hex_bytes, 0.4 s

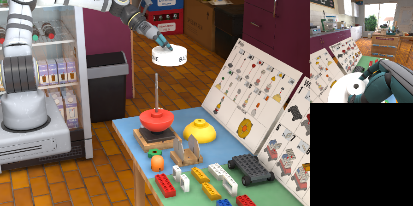R 38 489 1611, 67 72 18, 25 0 -97, 21, tips 12 15 104, 13 60 105, 6 37 53. Base. Camera 805, -1 40 92, 100 1 0

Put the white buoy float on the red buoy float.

639A30702774803880ED0800800800800800800800800800800800800
